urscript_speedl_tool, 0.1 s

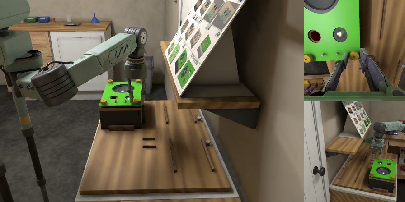R -59 434 923, 0 100 0, 100 0 -3, 32. Base. Camera 590, 0 44 90, 100 0 0

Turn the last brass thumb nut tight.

speedl(in_tool([0.000, 0.000, 0.000, 0.00, 0.01, -2.07]), a=5)
rq_move(188)
set_base([0.000, 0.000, 0.00])
